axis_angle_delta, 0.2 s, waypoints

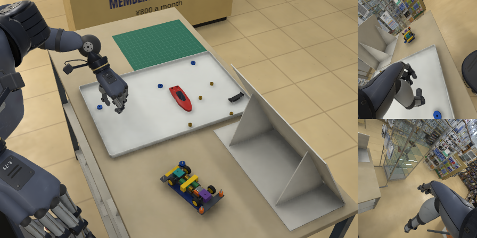R 472 -189 468, 0 0 -100, 100 0 0, 96, tips 15 -12 123, 21 106 124, 4 106 125, -13 107 122, -28 104 102. L 153 425 46, 0 0 -100, -94 33 0, 17, tips 17 -25 106, 17 -69 108, 6 -43 74, -10 -40 66, -22 -39 60. Base. Camera 789 -418 1010, -30 65 -70, 91 42 0

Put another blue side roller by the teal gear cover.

right position: 0.0 0.0 0.0; thumb: 0.0 0.0 0.0
left position: -4.4 1.5 -1.1; rotation: 0.05 0.01 -1.00 3.8; gripper: 1.6; thumb: 0.0 0.0 0.0; index: 0.0 0.0 0.0; middle: 0.0 0.0 0.0; little: 0.1 0.0 -0.1
base: 0.0 0.0 0.0
